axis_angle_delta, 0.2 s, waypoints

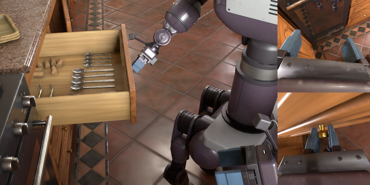R 139 -474 687, 74 -26 -62, -62 -63 -48, 22. L 538 106 863, 45 -82 -35, -87 -31 -39, 94. Camera 968 228 1385, -61 -51 -61, -63 78 -1

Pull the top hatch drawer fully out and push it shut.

right position: 4.6 -4.0 0.0; rotation: 0.60 -0.21 0.77 0.4; gripper: 0.0
left position: 0.1 -0.1 0.0; rotation: 0.45 0.88 -0.13 0.1
